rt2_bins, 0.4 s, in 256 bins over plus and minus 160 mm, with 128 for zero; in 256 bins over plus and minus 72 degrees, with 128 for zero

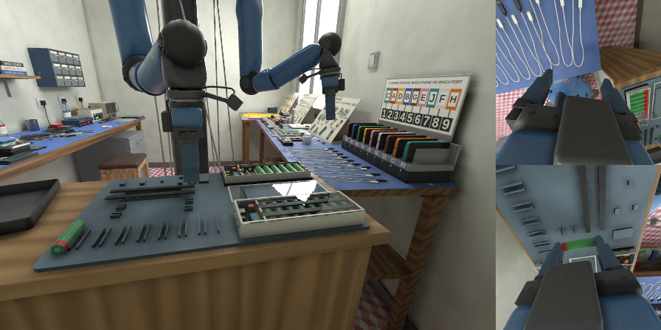R 500 -176 943, -1 -1 -100, -95 32 0, 64. L 380 360 1008, 13 6 -99, 65 -76 4, 94. Base. Camera 926 -296 1102, -81 48 -33, 51 86 1

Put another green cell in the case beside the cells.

0 110 199 128 128 128 128 120 128 128 128 128 128 128 0 128 128 128
